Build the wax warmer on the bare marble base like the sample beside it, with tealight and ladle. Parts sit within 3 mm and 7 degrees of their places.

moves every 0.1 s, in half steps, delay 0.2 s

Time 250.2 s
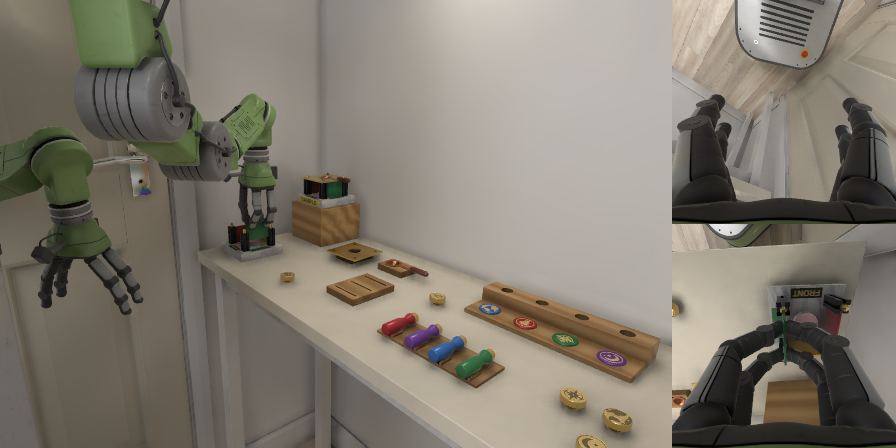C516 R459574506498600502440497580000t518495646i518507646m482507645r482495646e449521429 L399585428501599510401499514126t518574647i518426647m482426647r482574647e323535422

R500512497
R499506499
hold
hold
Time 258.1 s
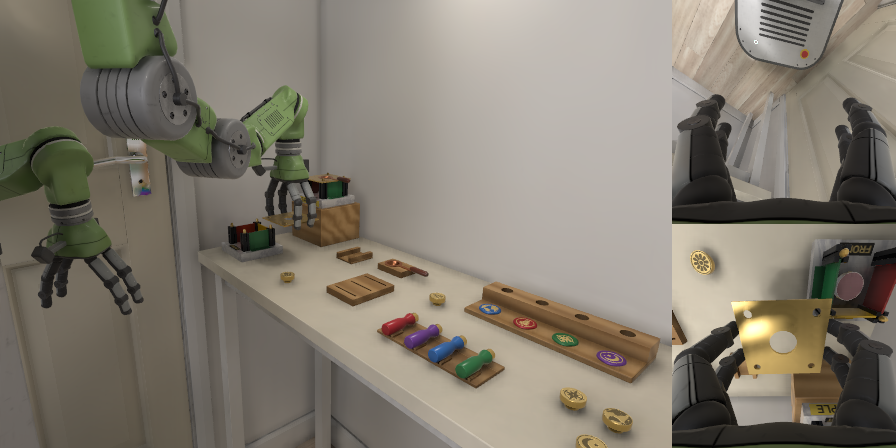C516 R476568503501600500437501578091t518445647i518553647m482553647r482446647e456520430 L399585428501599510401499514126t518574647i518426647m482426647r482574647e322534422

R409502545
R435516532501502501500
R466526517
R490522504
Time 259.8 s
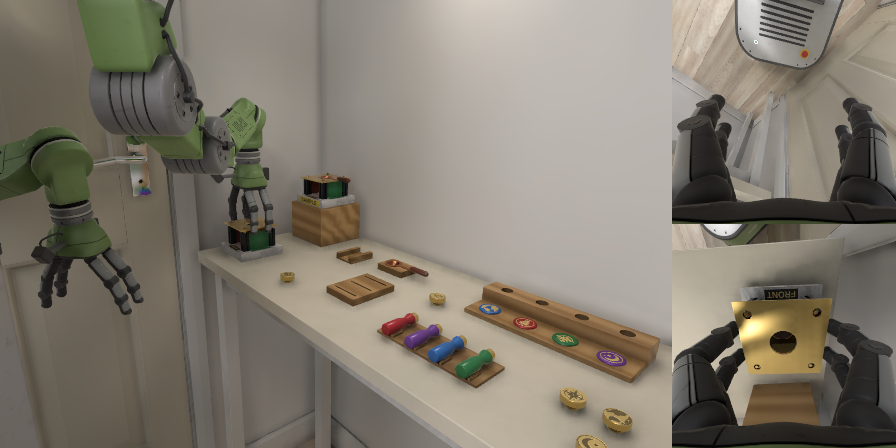C516 R454575513500600500440500580091t518445647i518553647m482553647r482446647e447519437 L399585428501599510401499514126t518574647i518426647m482426647r482574647e322534422

R499502499
hold
R500498497
hold
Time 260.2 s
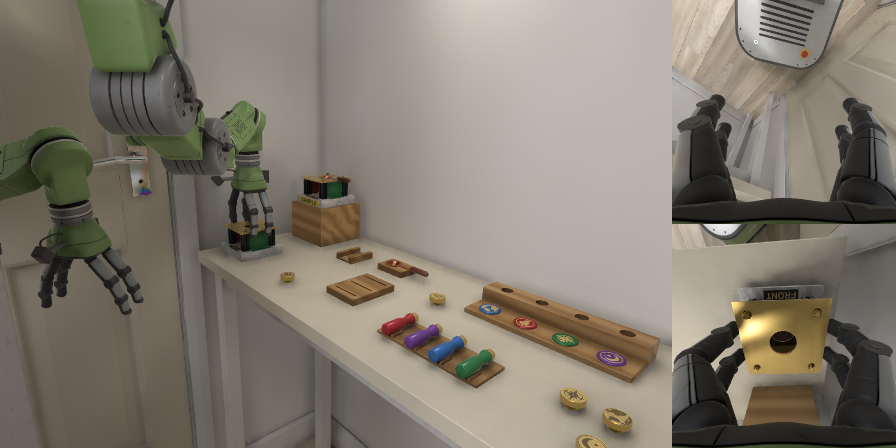C516 R453576513500600500440500580091t518445647i518552647m482553647r482446647e447520437 L399585428501599510401499514126t518574647i518426647m482426647r482574647e322534422

hold
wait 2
R501498496
hold
hold
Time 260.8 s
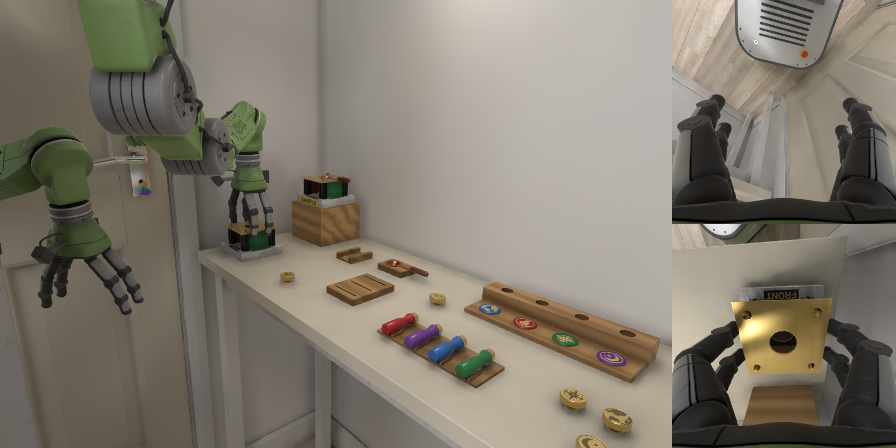C516 R454576513500600500440500580091t518445647i518552647m482553647r482446647e447520436 L399585428501599510401499514126t518574647i518426647m482426647r482574647e322534422

hold
R500500500t500504501i500494501m500495501r500506501
Rt500501502i500501502m500502502r500500502
Rt500489502i500510502m500507502r500494502
R500500497t500483500i500519500m500517500r500484500
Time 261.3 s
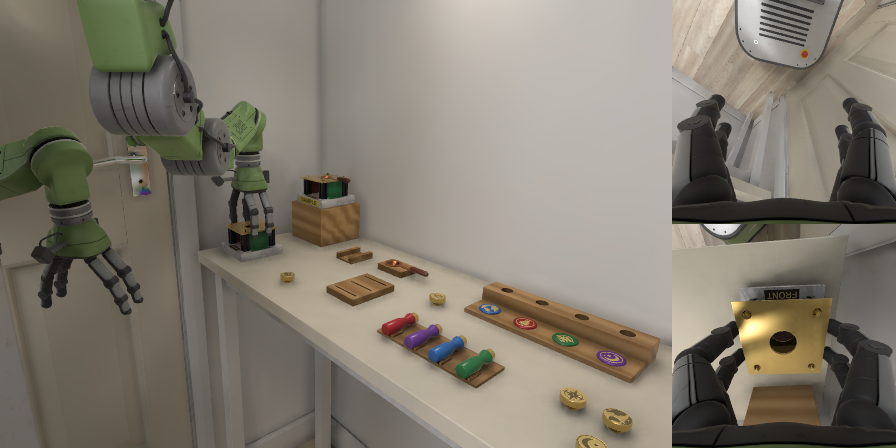C516 R454576513500600500440500580093t518445647i518553647m482554648r482445647e447520436 L399585428501599510401499514126t518574647i518426647m482426647r482574647e322534422

Rt500485498i500514499m500514499r500486499
Rt500492498i500511498m500512498r500488498
hold
Rt500498500m500504499
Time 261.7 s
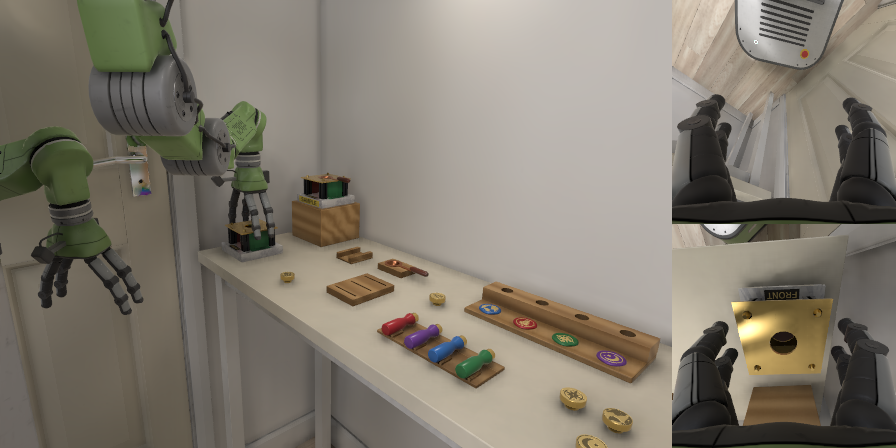C516 R454576513500600500440500580126t518428647i518571648m482570648r482430648e447520436 L399585428501599510401499514126t518574647i518426647m482426647r482574647e322534422

Rt500499500
R500486497t500510500i500494500m500495500r500505500
R500464497t500513500i500489500m500489500r500511500
R514456494500506500500t500511500i500489500m500489500r500511500
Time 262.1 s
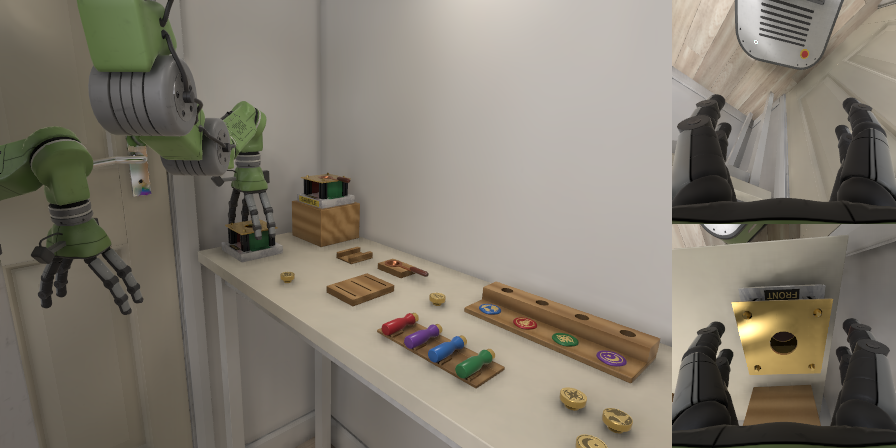C516 R454575513500600500440500580126t518429647i518572647m482572647r482428647e447519436 L399585428501599510401499514126t518574647i518426647m482426647r482574647e322534422

R541462487500520500500t500507499i500490499m500490499r500510499
R566480478500530500500t500505499i500489499m500490499r500510499
R579498474499534501500t500505500i500489500m500489500r500511500
R582510474500536500500t500506500i500488500m500488500r500512500
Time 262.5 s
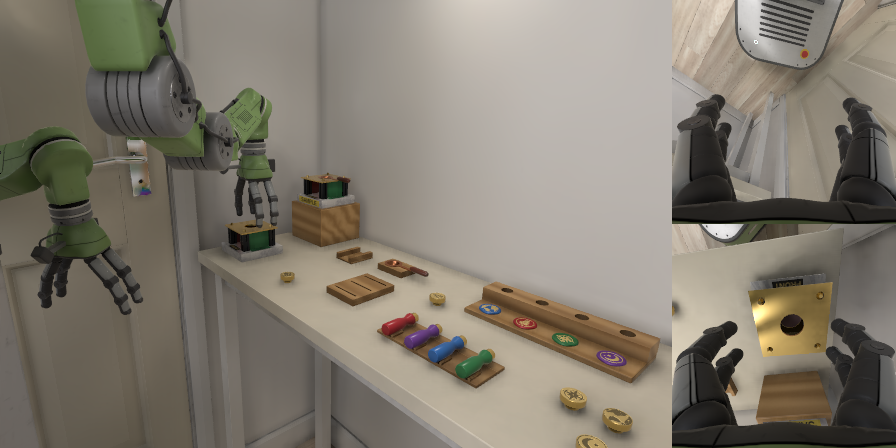C516 R459568511500600500448500585102t518441647i518559647m482559647r482441647e449517436 L399585428501599510401500514126t518574647i518426647m482426647r482574647e322534422

R582514474499538499500t500507500i500487496m500488497r500512497
R580514472499538499500t500508500i500488493m500488493r500512493
R579512471500538500500t500508500i500488486m500487486r500513486
R577514470501538499500t500508497i500489488m500488487r500512487e528512488 Le500498500
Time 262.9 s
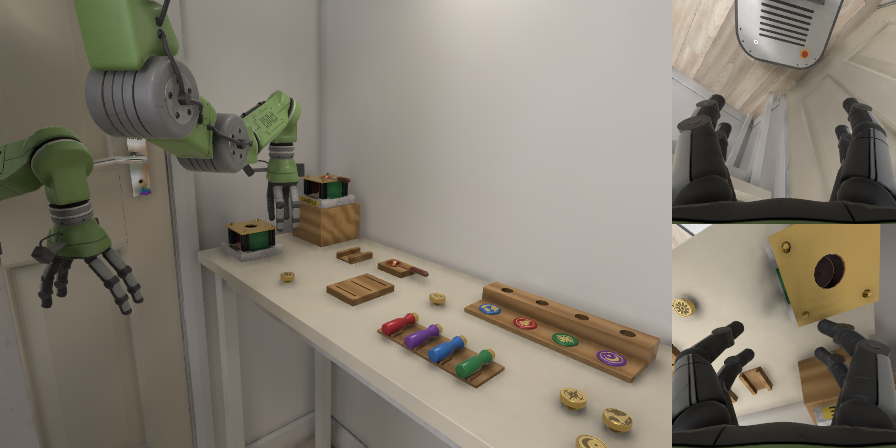C516 R477570506500600499473500596078t518449646i518543644m482544645r482456645e455518433 L399585428501599510401499514126t518574647i518426647m482426647r482574647e322534422

R577512470501536499500t500509493i500489492m500490492r500510492
R579512468501536499500t500509490i500490497m500490497r500510497
R577514467499538499500t500512487i500494499m500494499r500506499
R576514465499538499500t500510491i500495499m500494499r500506499
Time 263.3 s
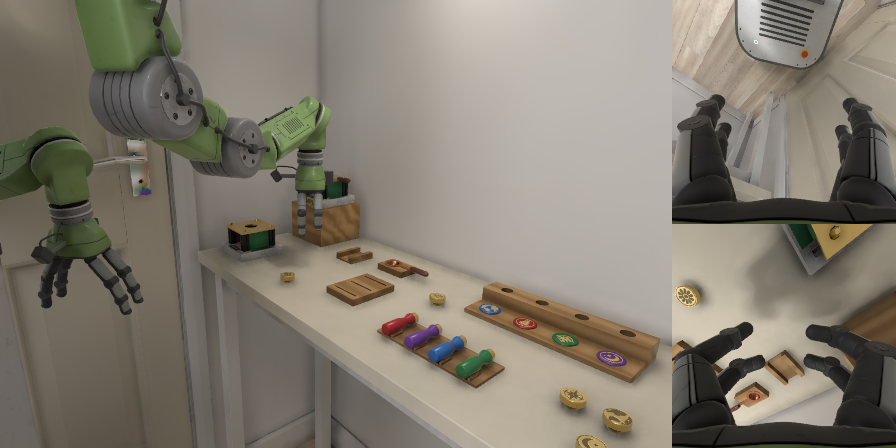C516 R493573500499600500499500600052t518461642i518528631m482529631r482471631e461519431 L399585428501599510401499514126t518574647i518426647m482426647r482574647e322533422

R576512465501536499500t500508495i500497500
R575512464501536499500t500506499m500498500r500502500
R573512463500538500500t500505500
R575514461499538499500t500504500
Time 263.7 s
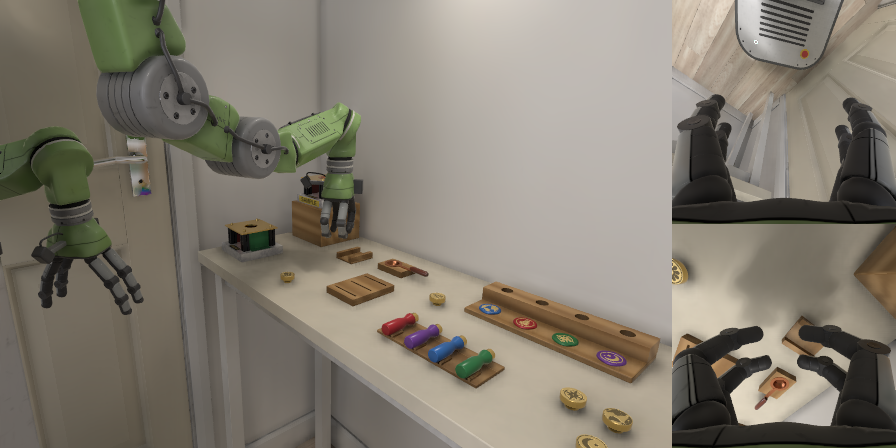C516 R512577493499600500530500595032t518474631i518522631m482522630r482478630e469519428 L399585428501599510401499514126t518574647i518426647m482426647r482574647e322533422

R573512463500536497500t500503500
R573512463500536497500
R573512460501538499500
R572512458501538499500
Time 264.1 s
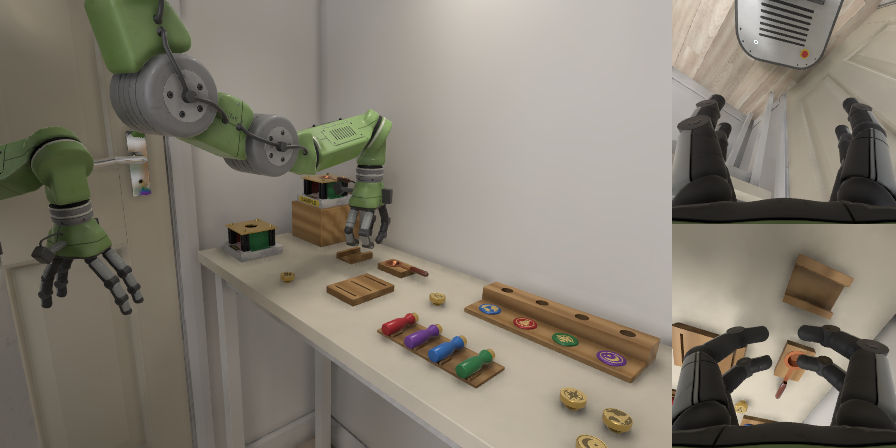C516 R526580486500600500552500586028t518478631i518522631m482522631r482478631e475518427 L399585428501599510401499514126t518574647i518426647m482426647r482574647e322533422

R570512457500536500500
R560514464499530499500
R542514474500522497500
R521512484500512497500
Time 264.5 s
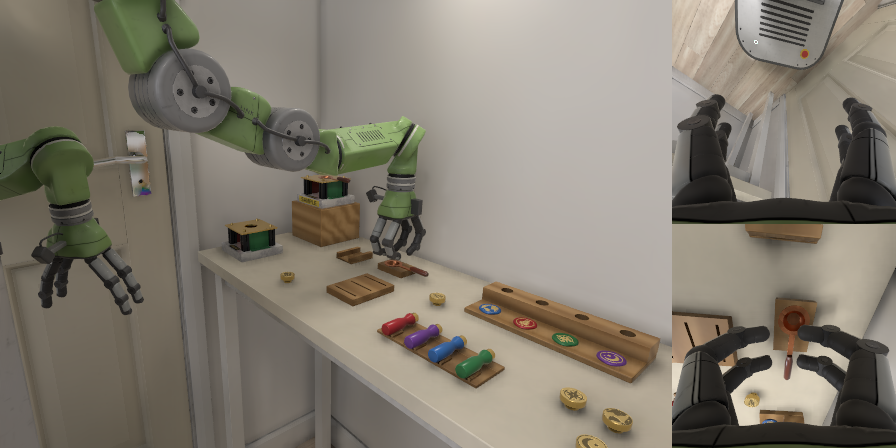C516 R542583477499600500573501568027t518479631i518522631m482522631r482478631e483515426 L399585428501599510401499514126t518574647i518426647m482426647r482574647e322533422

R507504493
hold
R497498500500500500500
hold
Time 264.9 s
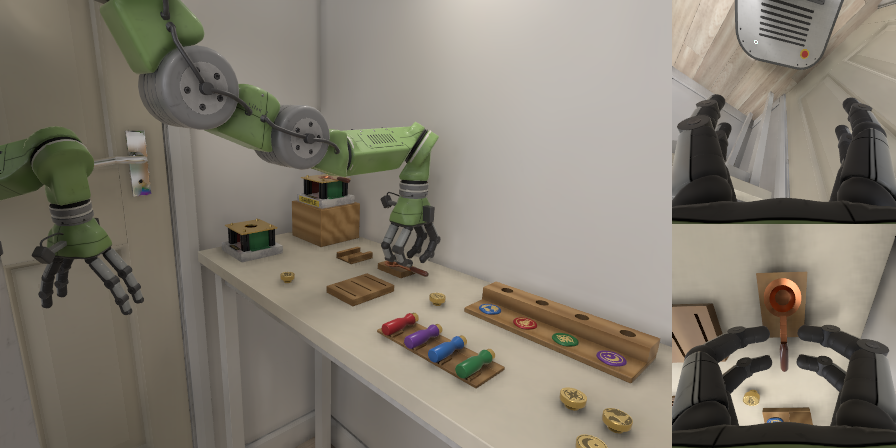C516 R546585475500600500578500562027t518479631i518522631m482522631r482478631e487514426 L399585428501599510401499514126t518574647i518426647m482426647r482574647e322533422

Re501496501 Le501508499
hold
hold
hold
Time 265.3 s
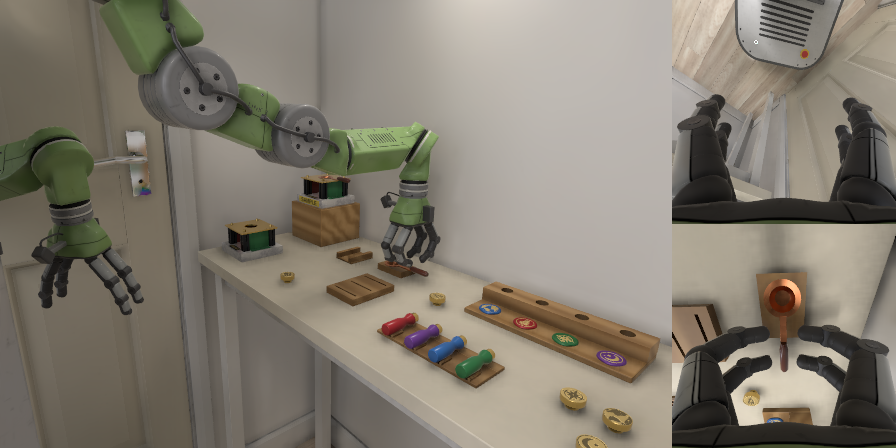C516 R546585475500600500578500562027t518479631i518522631m482522631r482478631e487514426 L399585428501599510401499514126t518574647i518426647m482426647r482574647e322534422

hold
hold
R497496500
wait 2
R497498500
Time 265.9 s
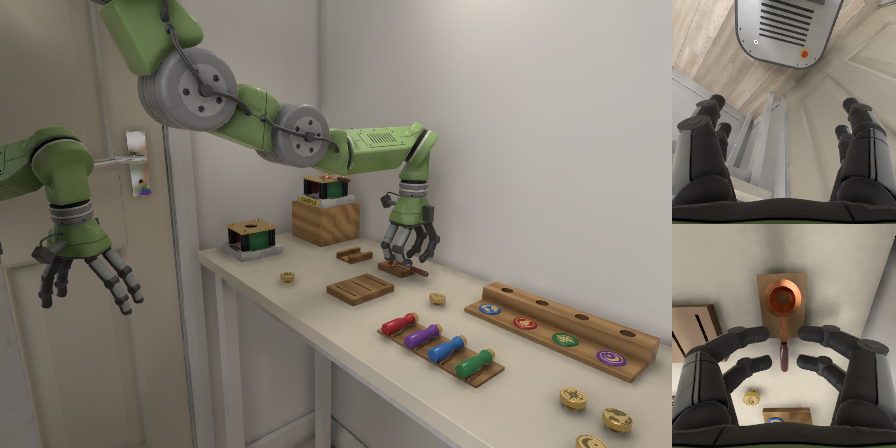C516 R546585475500600500578500562027t518479631i518522631m482522631r482478631e487513426 L399585428501599510401499514126t518574647i518426647m482426647r482574647e322534422

hold
R497500500t500502500i500497500m500497500r500503500
R497512500t500504500i500495500m500495500r500505500
R497526500t500504500i500495500m500495500r500505500
R496526499t500504500i500495500m500495500r500505500
R497516500i500495500m500495500r500505500
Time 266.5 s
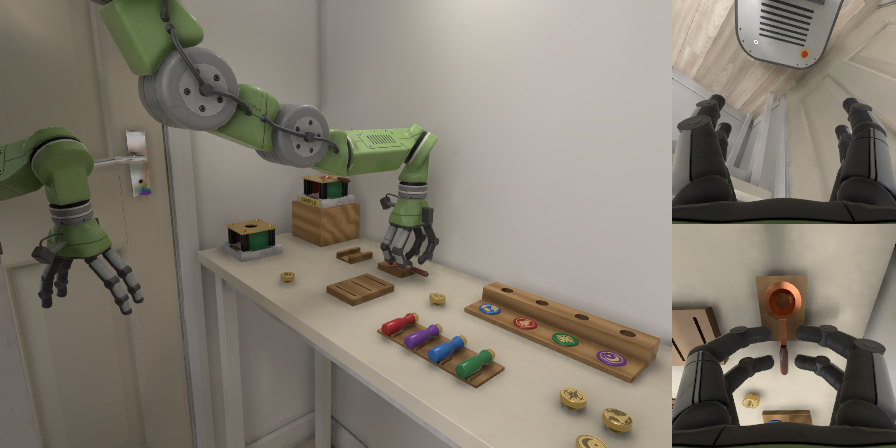C516 R546588475500600500578501562020t518482631i518518631m482518631r482482631e487514426 L399585428501599510401499514126t518574647i518426647m482426647r482574647e322534422

R499506499501500499500t500503500i500495500m500495500r500505500
R497504497t500503500i500495500m500495500r500505500
Rt500503500i500495500m500495500r500505500
Rt500504500i500495500m500500499r500500499
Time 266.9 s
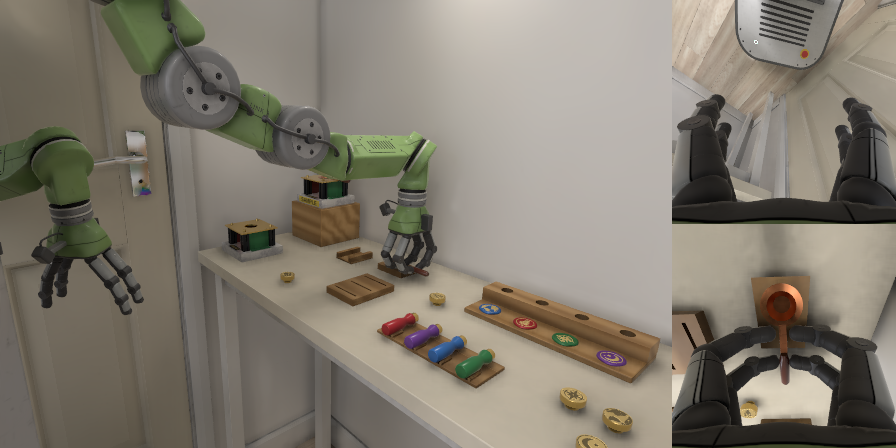C516 R546590475500600500578500562011t518485630i518513630m482513631r482487631e488514426 L399585428501599510401499514126t518574647i518426647m482426647r482574647e322534422

Rt500504500i500495500r500499499
Rt500504500i500501500
Rt500499500i500499500m500498499r500502499
Rt500501499i500496498m500495498r500506498
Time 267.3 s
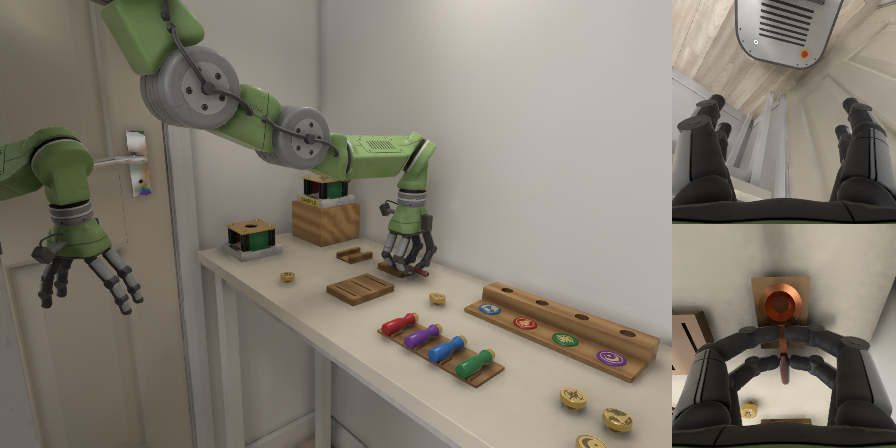C516 R546590475500600500578500562003t518489630i518508630m482513630r482487631e487514426 L399585428501599510401499514126t518574647i518426647m482426647r482574647e322534422

Rt500502498i500492496m500492496r500509496
R497498497t500504498i500492496m500492496r500509496
R497490497
R497478497
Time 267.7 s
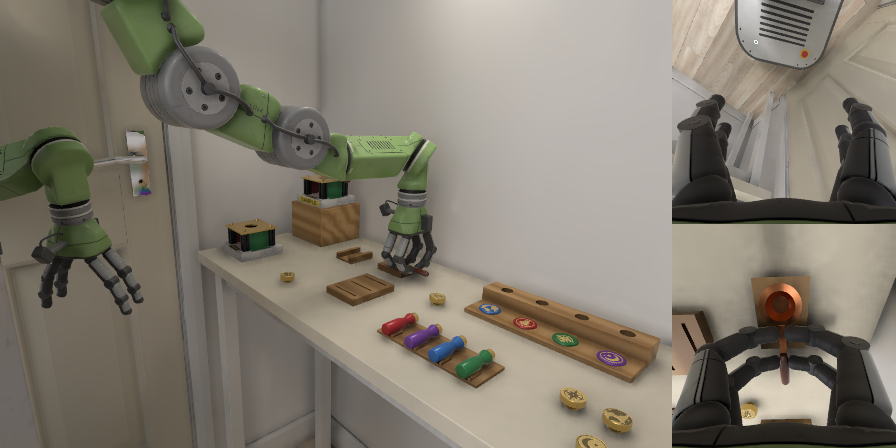C516 R546590475500600500578500562003t518489630i518508630m482511630r482488630e487514426 L399585428501599510401499514126t518574647i518426647m482426647r482574647e323534422

R499468499
R499472499
R499478499
hold
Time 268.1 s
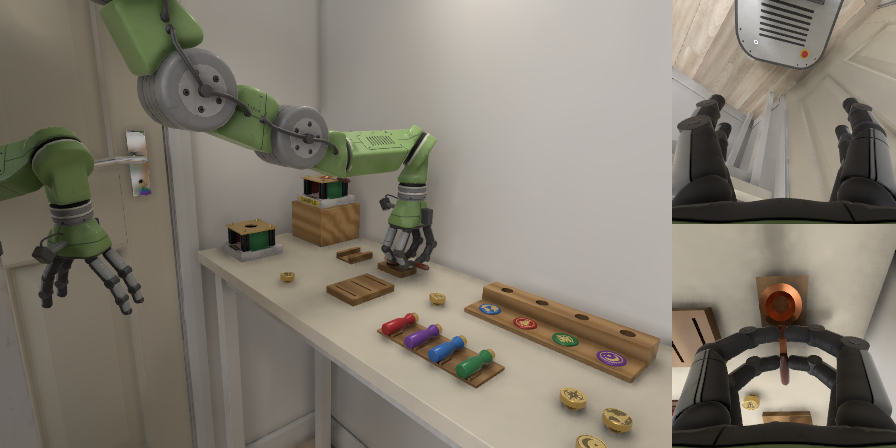C516 R546586475500600500578500562003t518489630i518508630m482511630r482488630e487514426 L399585428501599510401499514126t518574647i518426647m482426647r482574647e322534422

hold
hold
hold
R496474499
R492450500
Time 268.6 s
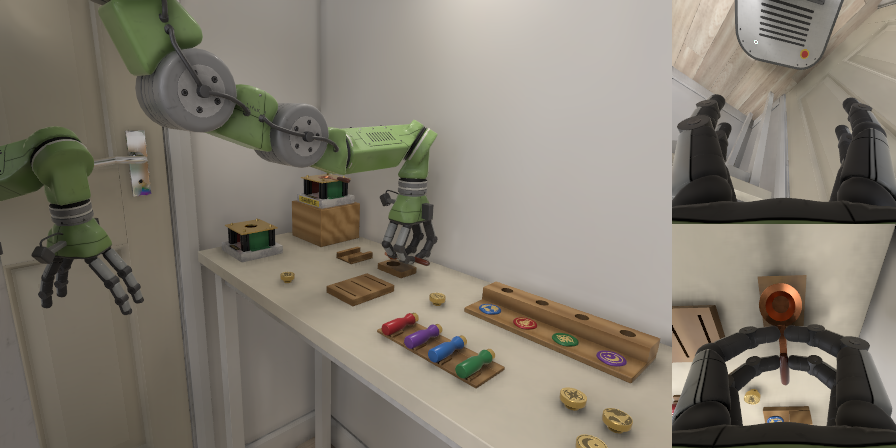C516 R546584475500600500578500562003t518489630i518508630m482511630r482488630e487513426 L399585428501599510401499514126t518574647i518426647m482426647r482574647e322534422

R473432502
R448432502
R418454506
R400482511500502500500t500504497i500491495m500493497r500507497
